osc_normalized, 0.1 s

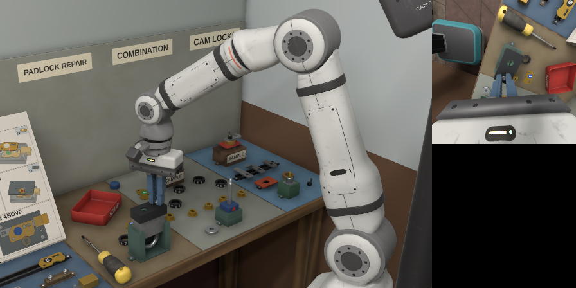R 524 45 135, 0 0 -100, 97 23 0, 8. Base. Camera -223 938 792, 50 -76 -41, -83 -56 3

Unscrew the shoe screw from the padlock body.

[0.005, 0.001, -0.005, 0.014, -0.004, 0.232, 1.00, 0.000, 0.000, 0.000]
